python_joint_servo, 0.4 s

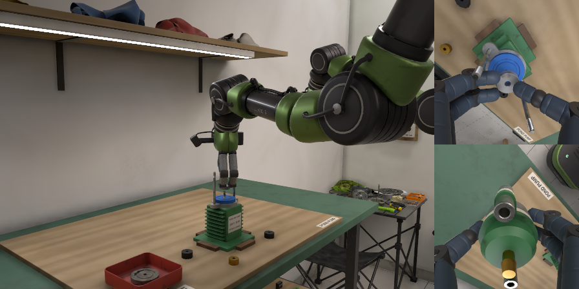R joints 13 18 102 -18 -84 -155, 592 -372 249, 0 0 -100, -75 66 0, 49, tips 0 -33 145, 12 33 146, -12 33 147. L joints -18 23 77 18 -61 153, 640 4 149, 3 -2 -100, 75 -67 3, 14, tips 0 16 130, 12 -16 131, -12 -15 131. Torso joints 759. Base. Camera 60 715 366, 64 -76 -12, -76 -65 0
right.servo_j([0.223, 0.311, 1.782, -0.315, -1.458, -2.710])
right.gripper.move(0.049)
right.move_thumb(0.000, -0.033, 0.145)
right.move_index(0.012, 0.033, 0.146)
right.move_middle(-0.012, 0.033, 0.147)
left.servo_j([-0.318, 0.398, 1.346, 0.307, -1.072, 2.676])
left.gripper.move(0.014)
left.move_thumb(0.000, 0.016, 0.130)
left.move_index(0.012, -0.016, 0.131)
left.move_middle(-0.012, -0.015, 0.131)
torso.move(0.759)
base.move(0.000, 0.000, 0.000)

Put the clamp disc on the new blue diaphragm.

right.servo_j([0.223, 0.312, 1.783, -0.315, -1.460, -2.711])
right.gripper.move(0.034)
right.move_thumb(0.000, -0.012, 0.139)
right.move_index(0.012, 0.014, 0.142)
right.move_middle(-0.012, 0.016, 0.143)
left.servo_j([-0.317, 0.395, 1.340, 0.310, -1.062, 2.671])
left.gripper.move(0.000)
left.move_thumb(0.000, 0.009, 0.126)
left.move_index(0.012, -0.010, 0.128)
left.move_middle(-0.012, -0.009, 0.128)
